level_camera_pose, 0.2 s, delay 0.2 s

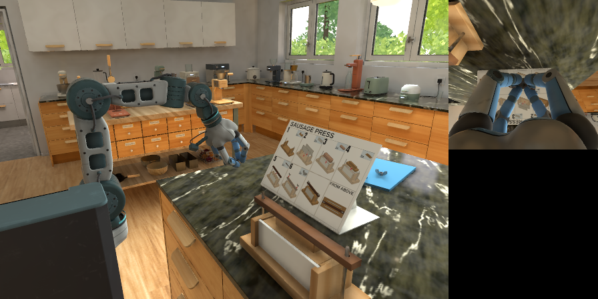R 31 348 931, 44 87 23, 25 -36 90, 14, tips 0 -17 156, 16 0 156, 0 16 156, -16 0 156. Base. Camera 553, -1 32 95, 100 3 0
R508587483544587523525464590014t500500500i500500500m500500500r500500500 B500500500

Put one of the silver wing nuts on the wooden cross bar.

R511585474545587520524466591000t500508496i483498491m501486492r516498491
